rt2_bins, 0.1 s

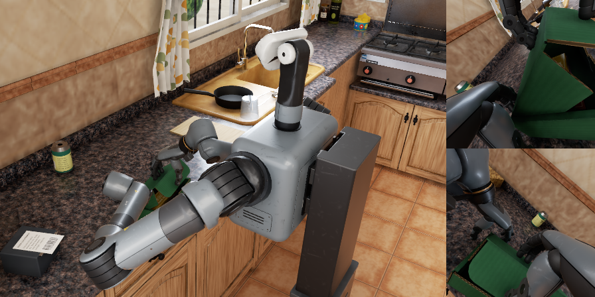R 458 -33 1035, 6 1 -100, 98 21 6, 58, tips 17 10 124, 27 84 125, 6 85 124, -16 82 121. L 539 73 939, 7 -9 -99, -70 71 -11, 74, tips 16 -1 124, 28 -92 125, 6 -93 125, -17 -93 121. Base. Camera -345 917 1866, 46 -73 -50, -84 -55 4

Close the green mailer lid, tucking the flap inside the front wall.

0 127 128 125 131 115 128 150 128 128 128 128 128 128 128 128 128 128 128 128 128 128 128 128 128 128 57 128 128 128 128 128 128 128 128 128 128 128 128 128 128 128
